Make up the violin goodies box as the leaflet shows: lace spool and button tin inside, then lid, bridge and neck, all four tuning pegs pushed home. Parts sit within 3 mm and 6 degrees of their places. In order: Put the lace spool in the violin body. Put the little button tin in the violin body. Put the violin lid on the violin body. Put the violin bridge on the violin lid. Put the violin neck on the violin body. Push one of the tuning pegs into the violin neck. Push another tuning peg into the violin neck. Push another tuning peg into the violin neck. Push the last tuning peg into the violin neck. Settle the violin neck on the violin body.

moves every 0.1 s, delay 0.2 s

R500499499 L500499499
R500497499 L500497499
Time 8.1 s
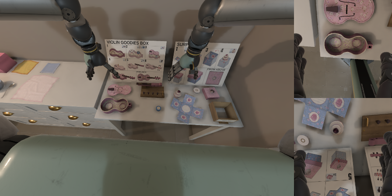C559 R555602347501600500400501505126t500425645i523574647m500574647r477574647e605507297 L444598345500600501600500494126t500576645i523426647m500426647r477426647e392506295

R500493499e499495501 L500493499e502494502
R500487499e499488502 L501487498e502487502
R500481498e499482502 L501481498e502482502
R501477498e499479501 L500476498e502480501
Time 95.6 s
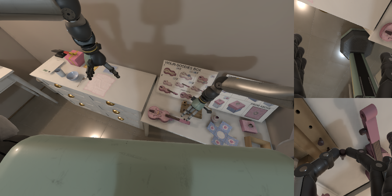C559 R584673323475596485443473422008t500486644i523578645m500511646r477579645e633561279 L444598345500600501600500494126t500576645i523426647m500426647r477426647e391506295

R490497498495454501500
R490498498494455503500
R489498498492455505500e457495535
R489497497490456507500e454495533
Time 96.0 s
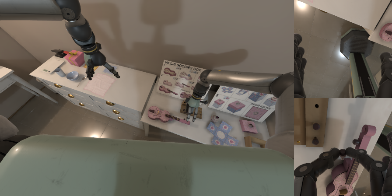C559 R581672323491594468506469405008t500486644i523578645m500511646r477579645e621559294 L444598345500600501600500494126t500576645i523426647m500426647r477426647e391506295

R489497497489458508500
R489498497488460509500
R489498497487463509500
R490498497488470508500
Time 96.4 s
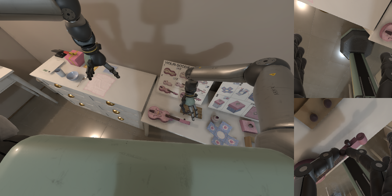C559 R577671321508588454565460436008t500486644i523578645m500511646r477579645e603557307 L444598345500600500600500494126t500576645i523426647m500426647r477426647e392506295

R492498497490476508500
R496498497494486505500
hold
hold
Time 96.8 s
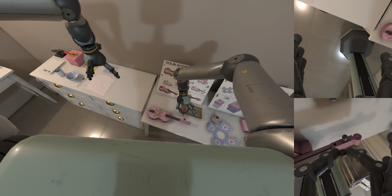C559 R573670321519581445589462475008t500486644i523578645m500511646r477579645e586559314 L444598345500600500600500494126t500576645i523426647m500426647r477426647e392506295

hold
hold
hold
R501500498
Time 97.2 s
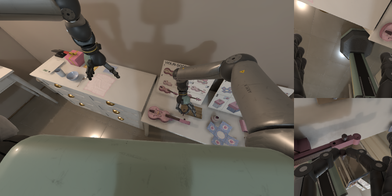C559 R573670321519581445590463476008t500486644i523578645m500511646r477579645e584559315 L444598345500600501600500494126t500576645i523426647m500426647r477426647e391506295

hold
hold
hold
R500510499
R500519499500499500500
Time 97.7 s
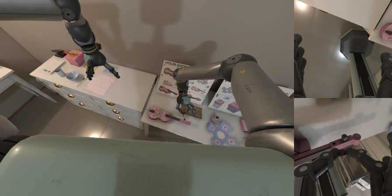C559 R573670320519581445590462476008t500486644i523578645m500511646r477579645e584559314 L444598345500600501600500494126t500576645i523426647m500426647r477426647e392506295

R500521498500498500500
R500518498
R500516498
R501512499
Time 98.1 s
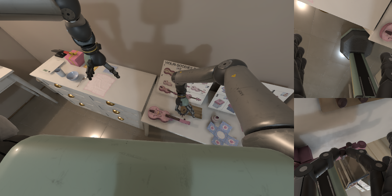C559 R573677321520581445590462478008t500486644i523578645m500511646r477579645e581564314 L444598345500600501600500494126t500576645i523426647m500426647r477426647e392506295

R501506498t500513495m500483493r500499500
hold
hold
hold
